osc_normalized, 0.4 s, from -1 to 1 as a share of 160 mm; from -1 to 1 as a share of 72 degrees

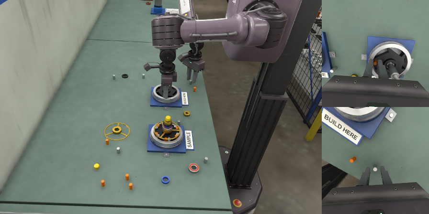R 228 -161 31, 0 0 -100, 67 -74 0, 29. L 360 19 54, -1 0 -100, 3 -100 0, 14. Base. Camera 377 1003 762, 0 -78 -62, -100 -4 5

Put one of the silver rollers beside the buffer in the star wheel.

[0.000, 0.000, 0.000, 0.000, 0.000, 0.000, 0.84, 0.000, 0.000, 0.000, 0.000, 0.000, 0.000, 0.56, 0.000, 0.000, 0.000]
